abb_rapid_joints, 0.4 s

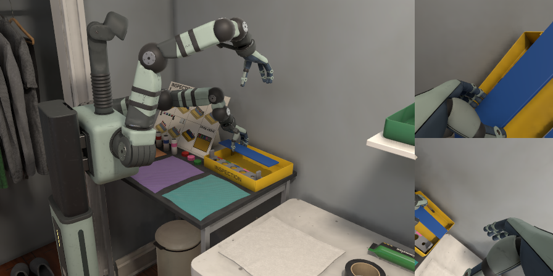R joints 170 -2 -47 70 -68 -53 29, 462 -321 445, 0 0 -100, 100 0 0, 81, tips 13 -10 103, 18 89 104, 3 90 105, -11 90 102. L joints 99 -18 96 40 82 31 -29, 595 -95 94, 2 1 -100, -99 -13 -2, 57, tips 12 -5 105, 17 -74 106, 3 -75 105, -10 -74 102. Torso joints 663. Base. Camera -382 -1270 757, 53 76 -38, 82 -57 0
T_ROB_R: MoveAbsJ [169.9,-2.5,-46.7,69.9,-68.5,-53.5,29.2], vmax, fine, tool0;
T_ROB_R: g_MoveTo 80.6;
T_ROB_R: Set_thumb [12.5,-10.3,103.3];
T_ROB_R: Set_index [17.8,89.0,104.3];
T_ROB_R: Set_middle [3.3,89.6,105.3];
T_ROB_R: Set_ring [-10.6,89.9,102.2];
T_ROB_L: MoveAbsJ [99.5,-18.0,96.1,40.2,81.6,31.5,-28.8], vmax, fine, tool0;
T_ROB_L: g_MoveTo 57.0;
T_ROB_L: Set_thumb [12.1,-5.0,104.7];
T_ROB_L: Set_index [17.1,-74.0,105.6];
T_ROB_L: Set_middle [3.1,-75.0,105.2];
T_ROB_L: Set_ring [-10.5,-74.3,101.9];
Set_torso [662.5];
Set_base [0.0,0.0,0.0];

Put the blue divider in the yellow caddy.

T_ROB_L: MoveAbsJ [99.9,-18.4,96.2,39.5,81.9,31.1,-29.1], vmax, fine, tool0;
T_ROB_L: g_MoveTo 42.3;
T_ROB_L: Set_thumb [12.0,-25.8,102.7];
T_ROB_L: Set_index [17.7,-62.1,104.7];
T_ROB_L: Set_middle [3.3,-69.5,104.9];
T_ROB_L: Set_ring [-10.3,-72.0,102.0];
